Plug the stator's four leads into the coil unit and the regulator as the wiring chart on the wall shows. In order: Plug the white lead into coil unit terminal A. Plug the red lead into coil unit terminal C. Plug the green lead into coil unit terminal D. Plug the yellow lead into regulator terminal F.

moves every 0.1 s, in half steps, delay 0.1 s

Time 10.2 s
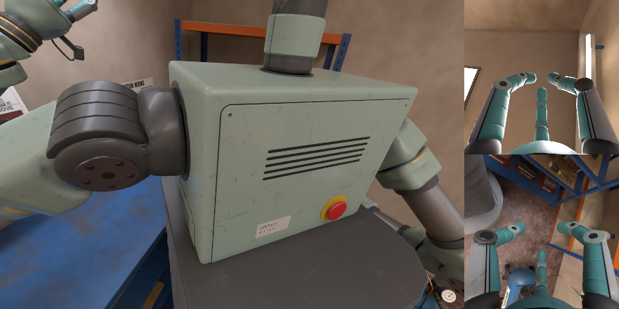C529 R572648393455580540542479588059t500462646i532519647m468519647e623586305 L421481381535435568436537568023t500520647i517490647m483490647e382565291

L429726621388514369500
L446742591390504378500e501494482
L458752561394496387500e500492479
L471750532398486396500e497486482
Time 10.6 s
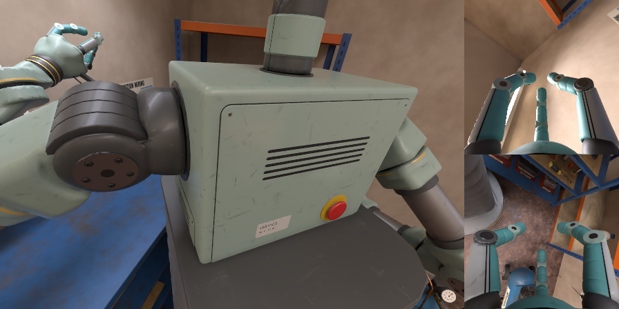C529 R572648393455580540542479588059t500462646i532519647m468519647e623586305 L408513402509470595490594531023t500520647i517490647m483490647e383566289

L479744504402480405500e499490486
L489730480408474415500
L496714459413470427500
L503696442417468436500
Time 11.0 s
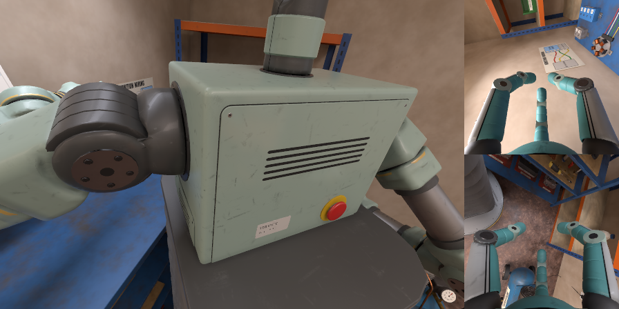C529 R572648393455580541542479588059t500462646i532519647m468519647e623586305 L403551406499519598540590484023t500520647i517490647m483490647e383564286

L508678429423468445500e499492493
L511660421428468452500e499494493
L512642415433470460500e501498494
L513624413438472467500e500496496
